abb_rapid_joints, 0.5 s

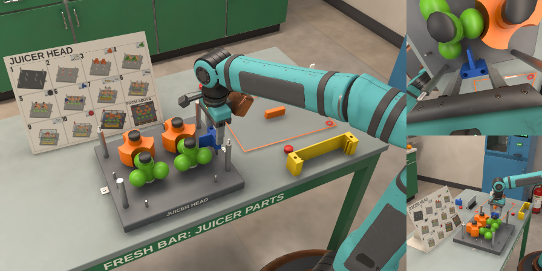R joints -20 -12 116 0 76 112, 496 154 97, 0 0 -100, 100 -4 0, 55. Base. Camera -253 559 884, 66 -32 -68, -45 -89 -1
MoveAbsJ [-19.5,-12.4,116.4,-0.1,76.0,111.7], vmax, fine, tool0;
g_MoveTo 55.3;
Set_base [0.0,0.0,0.0];

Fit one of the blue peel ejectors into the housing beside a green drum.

MoveAbsJ [-19.5,-12.2,117.5,-0.1,74.7,111.7], vmax, fine, tool0;
g_MoveTo 39.7;
